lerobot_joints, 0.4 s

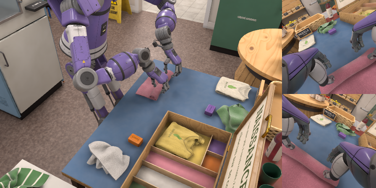R joints 48 38 -62 119 20 -76 66, 398 -57 852, -12 15 -98, 99 9 -11, 31, tips 15 26 123, 21 71 125, 4 74 125, -13 73 122. L joints 71 46 -87 118 28 -66 81, 405 75 852, -14 -15 -98, -99 9 13, 29, tips 15 -28 123, 21 -70 125, 4 -73 125, -12 -73 122. Torso joints 487. Base. Camera 765 -1006 1699, -33 67 -66, 89 45 0
{"right_j1.pos": 48.0, "right_j2.pos": 38.2, "right_j3.pos": -61.8, "right_j4.pos": 119.5, "right_j5.pos": 20.3, "right_j6.pos": -75.6, "right_j7.pos": 66.3, "right_grip.pos": 33, "right_thumb_x.pos": 15.3, "right_thumb_y.pos": 26.0, "right_thumb_z.pos": 123.4, "right_index_x.pos": 21.0, "right_index_y.pos": 70.8, "right_index_z.pos": 125.0, "right_middle_x.pos": 4.0, "right_middle_y.pos": 74.2, "right_middle_z.pos": 125.0, "right_ring_x.pos": -12.6, "right_ring_y.pos": 73.3, "right_ring_z.pos": 121.9, "left_j1.pos": 70.7, "left_j2.pos": 45.6, "left_j3.pos": -86.9, "left_j4.pos": 118.5, "left_j5.pos": 27.9, "left_j6.pos": -65.6, "left_j7.pos": 81.3, "left_grip.pos": 30, "left_thumb_x.pos": 15.4, "left_thumb_y.pos": -27.9, "left_thumb_z.pos": 123.2, "left_index_x.pos": 21.1, "left_index_y.pos": -69.7, "left_index_z.pos": 124.7, "left_middle_x.pos": 3.8, "left_middle_y.pos": -73.3, "left_middle_z.pos": 124.7, "left_ring_x.pos": -12.3, "left_ring_y.pos": -72.6, "left_ring_z.pos": 121.7, "t1.pos": 486.9, "forward.pos": 0.0, "left.pos": 0.0, "turn_left.pos": 0.0}

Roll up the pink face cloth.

{"right_j1.pos": 51.4, "right_j2.pos": 35.4, "right_j3.pos": -60.8, "right_j4.pos": 113.2, "right_j5.pos": 30.5, "right_j6.pos": -78.9, "right_j7.pos": 62.4, "right_grip.pos": 36, "right_thumb_x.pos": 15.0, "right_thumb_y.pos": 21.9, "right_thumb_z.pos": 124.8, "right_index_x.pos": 21.0, "right_index_y.pos": 71.5, "right_index_z.pos": 124.4, "right_middle_x.pos": 4.0, "right_middle_y.pos": 72.2, "right_middle_z.pos": 125.9, "right_ring_x.pos": -12.6, "right_ring_y.pos": 71.6, "right_ring_z.pos": 121.9, "left_j1.pos": 72.8, "left_j2.pos": 43.3, "left_j3.pos": -86.6, "left_j4.pos": 112.7, "left_j5.pos": 38.9, "left_j6.pos": -65.7, "left_j7.pos": 76.1, "left_grip.pos": 37, "left_thumb_x.pos": 14.7, "left_thumb_y.pos": -21.7, "left_thumb_z.pos": 124.7, "left_index_x.pos": 21.1, "left_index_y.pos": -71.8, "left_index_z.pos": 125.5, "left_middle_x.pos": 3.8, "left_middle_y.pos": -71.3, "left_middle_z.pos": 124.7, "left_ring_x.pos": -12.4, "left_ring_y.pos": -72.2, "left_ring_z.pos": 121.7, "t1.pos": 486.9, "forward.pos": 0.0, "left.pos": 0.0, "turn_left.pos": 0.0}
